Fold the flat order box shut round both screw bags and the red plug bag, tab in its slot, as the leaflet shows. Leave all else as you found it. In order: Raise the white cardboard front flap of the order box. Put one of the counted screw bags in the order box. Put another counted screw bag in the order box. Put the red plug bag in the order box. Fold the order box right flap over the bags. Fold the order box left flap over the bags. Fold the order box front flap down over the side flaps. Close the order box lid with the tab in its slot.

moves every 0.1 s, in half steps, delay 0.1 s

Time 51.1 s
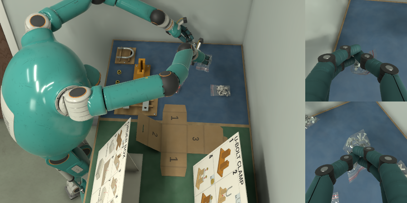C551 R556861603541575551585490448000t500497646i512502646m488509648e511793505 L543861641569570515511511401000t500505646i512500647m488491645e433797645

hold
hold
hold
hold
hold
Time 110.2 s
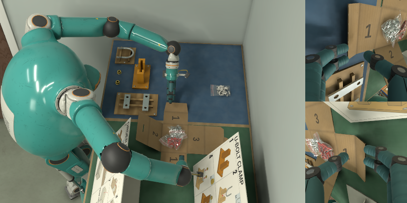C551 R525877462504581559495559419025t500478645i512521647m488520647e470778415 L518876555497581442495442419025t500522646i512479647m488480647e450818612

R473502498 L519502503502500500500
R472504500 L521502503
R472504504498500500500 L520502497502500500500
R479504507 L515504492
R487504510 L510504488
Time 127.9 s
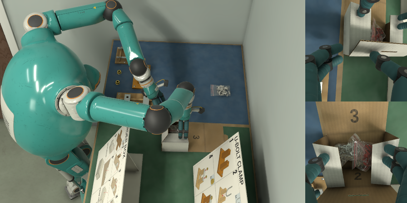C551 R529867509500600499498499400093t500444645i512555647m488554647e502774449 L510863529546584471496469405046t500532645i512470647m488469647e453792610

Rm500500499 L507530503
L500526502t500498501
L498522500
Rm500500501 L496520501
L496520501502500500500
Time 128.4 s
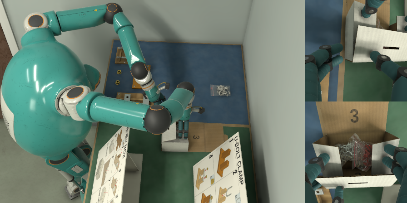C551 R529867509500600499498499400093t500444645i512555647m488554646e502774449 L512868529547583471496469405047t500533645i512470647m488469647e454796610

L496520499t500497500
L496514499502500502500
Lt500497500
L498514500
Rm500499500
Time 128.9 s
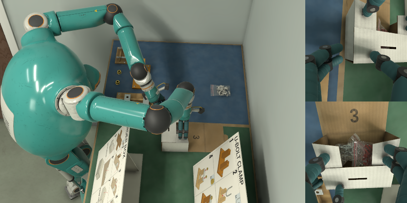C551 R529868509500600499498499400093t500445646i512555647m488555647e502774449 L511869529547583470496468405046t500533645i512470647m488469647e453798611

Rt500499500 Lt500496500
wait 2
R504494499
R506486499 L498516500
R510474500 L498518500t500496500
R512468500
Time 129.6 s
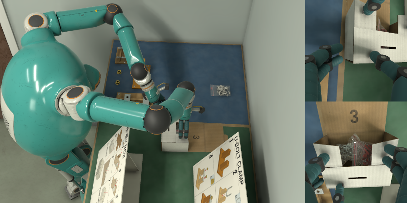C551 R529866509500600499498499400093t500444646i512555647m488554647e502774449 L512869529547583469495467406046t500532645i512470647m488469647e453798611

R510474498 Lt500496500
R508482499
hold
R504498499 Lt500495500
hold
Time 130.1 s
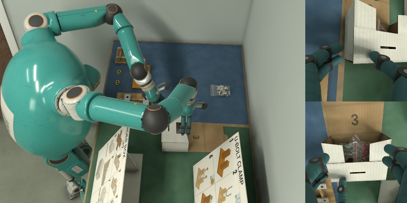C551 R531860509500600499498499400093t500444646i512555647m488554647e501772448 L512869529547582469495467406046t500532645i512470647m488469647e453798611

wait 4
R502502498
hold
hold
hold
Rt500499500i500501500m500501500
Rt500494501i500505501m500506501
Rt500489501i500512501m500513501 Lt500494501
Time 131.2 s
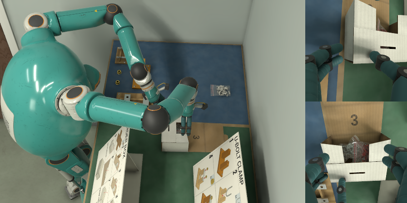C551 R531860509500600499498499400094t500444646i512555647m488554647e500772448 L512869529547582469495467406046t500532645i512470647m488469647e453798611

Rt500486501i500512501m500513501
Rt500487499i500512499m500512499
Ri500508499m500508499 L498520502t500495500
Lt500495499
hold
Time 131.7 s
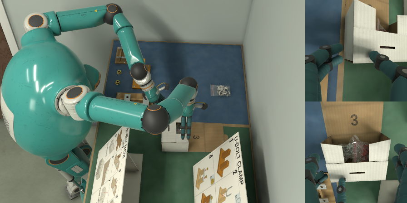C551 R531860509500600499498499400126t500426646i512572647m488572647e500772448 L511869529548582469495467406045t500532646i512470647m488469647e453798611

hold
R508500501500494500500t500509500i500491500m500491500
R512500500500488500500t500512500i500488500m500487500
R518502499500482500500t500511500i500489500
R526502498500476500500t500508499i500489499m500490499
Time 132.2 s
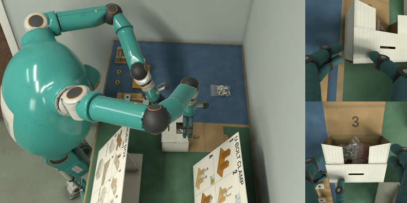C551 R533860509500600499504499400112t500435646i512564647m488564647e501773448 L511869529548582469495467406046t500532646i512470647m488469647e453798611

R532502497500470500500t500507500i500489500m500489500e506500511
R532502499502468500500t500506500i500488500m500489500
R532502499502468502500t500506500i500488499m500488500
R532504497500468502500t500507500i500488495m500488496 Lt500494499
R532502499500468500500t500508500i500488490m500488492
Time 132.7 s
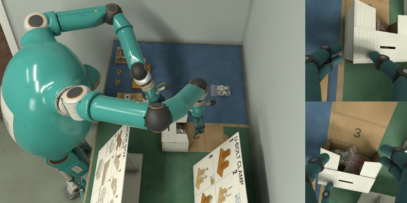C551 R541861508499600500533501406085t500445646i512546646m488548647e502774451 L511869529548582469495467406046t500532646i512470647m488469647e453798611

R532502499500466500500t500508500i500487486m500487485
R532502497500468500500t500509497i500489489m500489488
R532502499502468500500t500509493i500490494m500490492
R532504499502468500500t500509489i500492498m500491497
R532508497500468500500t500512487m500494499
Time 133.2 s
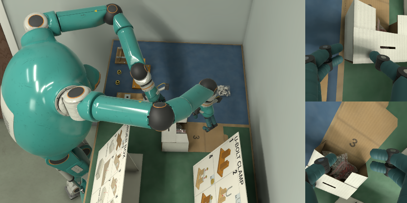C551 R549861508498600501558502419055t500458643i512529631m488530631e505777454 L512869529548582469495467406045t500532645i512470647m488469647e453798611

R532512499500468500500t500511491m500496500
R534518499500466500500t500508495
R536520498500466500500t500506498
R534522499500468502500t500502501e512516526
R534524499500468502500t500503500 Lt500494500
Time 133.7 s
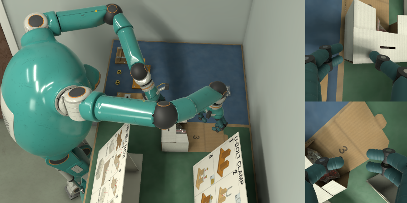C551 R558864508497600501581503441034t500472629i512524631m488523631e508781459 L512869529548582469495467406045t500532645i512470647m488469647e453798611

R534524499502468500500
R534524499502468500500
R534524499500468500500t500501500
R534524499500466500500
R536522498500468500500
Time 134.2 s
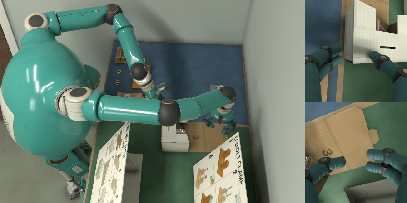C551 R567871508495600501595505468031t500475630i512524631m488523631e511788467 L511869529548582469495467406045t500532645i512470647m488469647e453798611

R534524497500470500500
R530524499502472500500
R524528498500480500500
R518530499500488500500
R512528500
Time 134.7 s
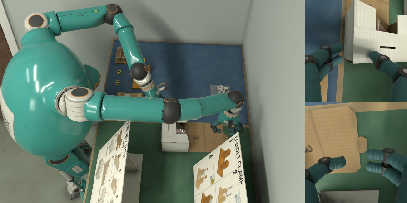C551 R575877507495600500600506495031t500475630i512524631m488523631e514798476 L512869529548582469495467406046t500532646i512470647m488469647e453798611

R508528499500498498500
R506520499
R504514499
R504508499
hold
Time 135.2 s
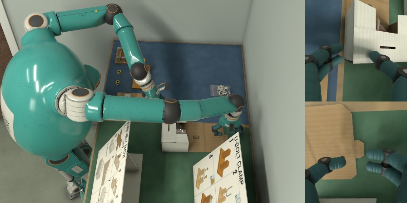C551 R577883507495600500600505498031t500475630i512524631m488523631e514803480 L512869529548582469495467406046t500532646i512470647m488469647e453798611

hold
Lt500493499
R502502500
R503508504
R501516508
R501522508
R501524506
R501520504
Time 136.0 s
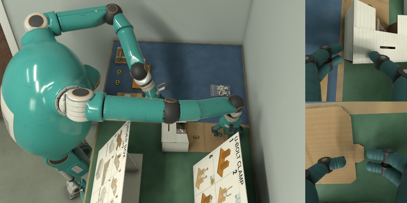C551 R577886509495600500600505498031t500475630i512524631m488523631e514805482 L512869529548582469495467406045t500531645i512470647m488469647e453798611

R502512502 Lt500494500
R502506500
hold
hold
R502504500
hold
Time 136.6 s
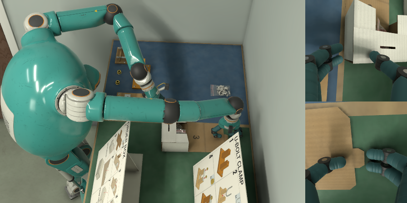C551 R577889509495600500600505498031t500475630i512524631m488523631e513807483 L512869529548582469495467406045t500532646i512470647m488469647e453798611

R500506500
hold
R502504500
hold
hold
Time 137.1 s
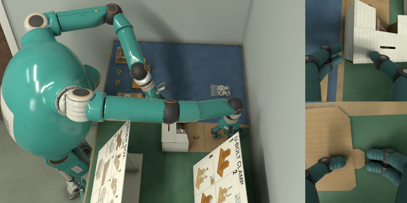C551 R577889509495600500600505498031t500476630i512524631m488523631e513808484 L511869529548582469495467406045t500532646i512470647m488469647e453798611

Lt500493499
hold
hold
R502504500
Rt500501500
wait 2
R500504500501500504500
R498504498501500506500
R496504499499500504500
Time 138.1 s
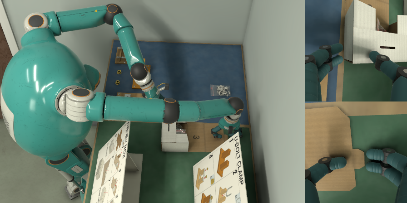C551 R577889509495600501600505498030t500476629i512523631m488523631e513809485 L511869529548582469495467406045t500531645i512470647m488469647e453798611

R494504499499500504500t500499500
R492504499 Lt500494500
R492504499
R492504499i500499500
R492504499
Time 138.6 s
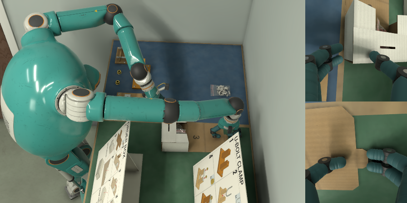C551 R576889509492600500600508497032t500476630i512524631m488524631e513808484 L512869529548582469495467406045t500532646i512470647m488469647e453798611

Rm500497500
Ri500496499
R496506501m500495499
Ri500495499
Rm500494499
R496504501499500496500i500494499
R494502501500500490500i500494498m500494499
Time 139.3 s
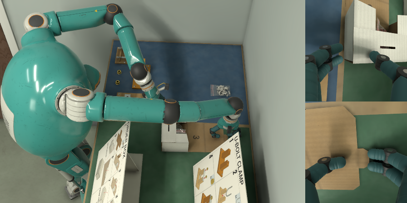C551 R575889509492600500600508497033t500475629i512525631m488526631e513808483 L511869529547582469495467406045t500532646i512470647m488469647e453798611

R492500501500500486500i500494498m500493498 Lt500494499
R490498502499500482500
R490496502499500482500i500493497
R490496502501498484500i500496498m500496498e495466470
R490496504500498490500i500498499m500498499
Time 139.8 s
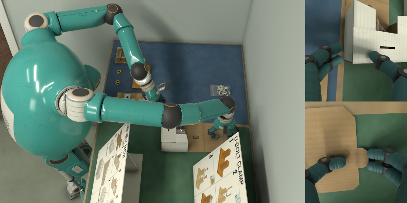C551 R575888509507600499600493497032t500475630i512524631m488525632e513799472 L511869529547582469495467406045t500531645i512470647m488469647e453798611

R490496504499500496500i500498499m500498499
R492496501501500504500m500497499 Lt500495500
R492494501502500512500m500495498
R496492501500500514500m500499500
R494496501500500516500i500501500
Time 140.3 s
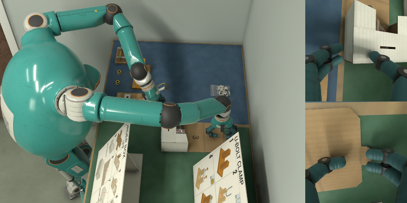C551 R573887509510599500599490498030t500476630i512523631m488523631e512796470 L511869529547582469495467406045t500532645i512470647m488469647e453798611

R494500499500500516500
R494502499500500514500m500501500
R492504501500500510500
R492506499
R494506499500500502500
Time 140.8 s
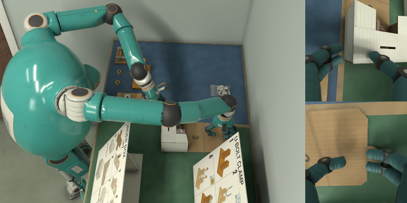C551 R570886509496600500600504498030t500476630i512523631m488523631e513799474 L511869529547582469495467406046t500532645i512470647m488469647e453798611

R498506500 Lt500494500
R500500500
R504496499500500498500
R512492498
R518494499499500496500
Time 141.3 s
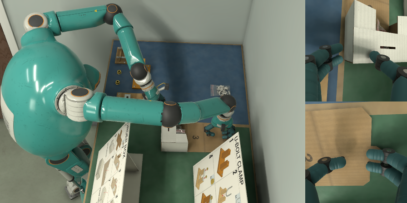C551 R569886509496600500600504498031t500476630i512523631m488523631e513799473 L511869529547582469495467406046t500532646i512470647m488469647e453798611

R524500500
R526506500499500496500 Lt500495500
R520514499
R514518498502500498500
R508518501502500498500
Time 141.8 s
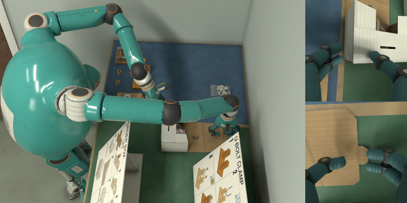C551 R574885509499600500600501498031t500476630i512523631m488523631e513801477 L511869529547582469495467406046t500532646i512470647m488469647e453798611

R506514499
R504510499
hold
hold
hold
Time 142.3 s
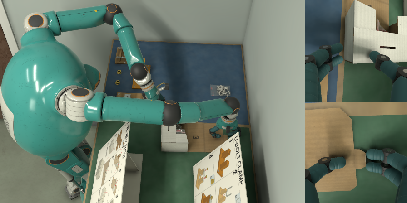C551 R576889509500600501600500498031t500476630i512523631m488523631e513804478 L511869529547582469495467406046t500532646i512470647m488469647e453798611

L498520502
R502502498498500502500
R504504497499500506500 L498522502t500494500
R502506500501500508500
R500506500
R500504500501500504500
R496504499
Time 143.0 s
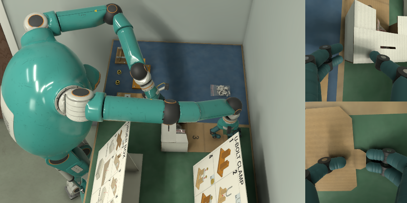C551 R576889509496600501600504498030t500476629i512523631m488523631e513806481 L511869529548582469495467406046t500532646i512470647m488469647e453798611

R494504499498500502500
R494502499498500502500i500499500
R494500501
R494498501501500504500m500497500
R494496501i500497499
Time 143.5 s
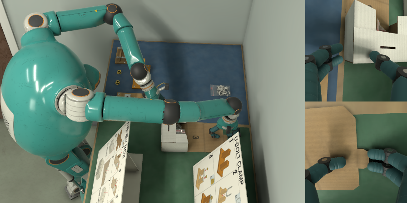C551 R575889509494600500600506498033t500476629i512525631m488525631e513806481 L511869529547582468495467406046t500532646i512470647m488469647e453798611

R494496501501500504500i500496499m500495499 Lt500494499
R494494501i500495498
R494496501501500504500i500494498m500494498 L498522502
R492496501m500493498
R490498502i500493498m500493498
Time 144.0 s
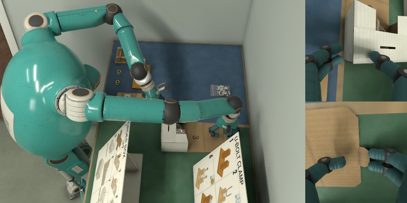C551 R574887509492600501600508497033t500475629i512526632m488526631e513805481 L511869529547582468495467406046t500532645i512470647m488469647e453798611

R490498500i500493498m500493498
R488500500500500498500 L498522502
R488502500499500496500
R490502502499500496500i500499500
R492502501 Lt500493500
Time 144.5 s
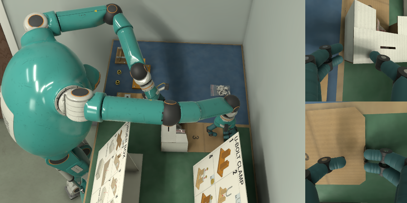C551 R571886509493600500600507497027t500475630i512519629m488520629e513801476 L511869529548582468495467406046t500532645i512470647m488469647e453798611

R492504501500500498500i500501500m500500501
R492506499i500502500m500501501
R494506499i500503501m500501501
R498506498m500502500
R502502500i500502501
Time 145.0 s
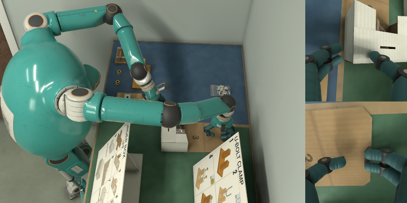C551 R569886509495600500600505497028t500476630i512520630m488521630e513799473 L511869529548582468495467406046t500532645i512470647m488469647e453798611

R506496499500500498500
R512492500m500501501
R518492499502500498500m500501501
R522500501501500496500
R526508498499500496500 Lt500493500
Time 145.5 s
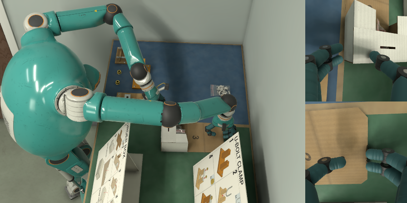C551 R571885509497600500600503498030t500475629i512523631m488523631e513799473 L511869529548582468495467406046t500532645i512470647m488469647e453798611

R522514499500500498500
R514518500500500498500
R510518500499500496500
R506514499
R504508497
